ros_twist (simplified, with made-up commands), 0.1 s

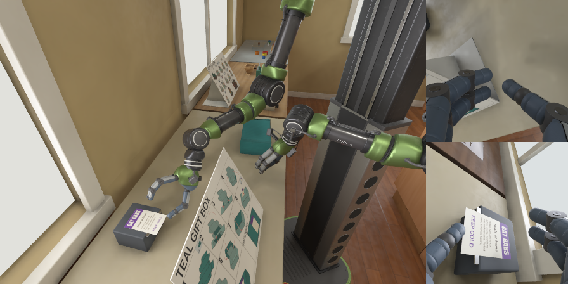R 662 47 991, 83 42 -36, 52 -34 78, 73, tips 0 -46 146, 12 44 147, -12 44 147. L 286 -5 988, 56 -15 -82, -80 -36 -48, 11, tips 0 15 145, 12 -14 146, -12 -14 146. Base. Camera 644 561 1554, -24 -79 -57, -95 31 -3

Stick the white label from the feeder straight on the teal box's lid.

right_twist: {linear: {x: -0.006, y: 0.023, z: -0.102}, angular: {x: -0.01, y: -0.08, z: 0.09}}
right_gripper: {position: 0.064}
right_thumb: {thumb_x: 0.000, thumb_y: 0.000, thumb_z: 0.000}
right_index: {index_x: 0.000, index_y: 0.000, index_z: 0.000}
right_middle: {middle_x: 0.000, middle_y: 0.000, middle_z: 0.000}
left_twist: {linear: {x: 0.000, y: 0.000, z: 0.000}, angular: {x: 0.00, y: 0.00, z: 0.00}}
left_gripper: {position: 0.012}
left_thumb: {thumb_x: 0.000, thumb_y: 0.000, thumb_z: 0.000}
left_index: {index_x: 0.000, index_y: 0.000, index_z: 0.000}
left_middle: {middle_x: 0.000, middle_y: 0.000, middle_z: 0.000}
cmd_vel: {linear: {x: 0.000, y: 0.000}, angular: {z: 0.00}}
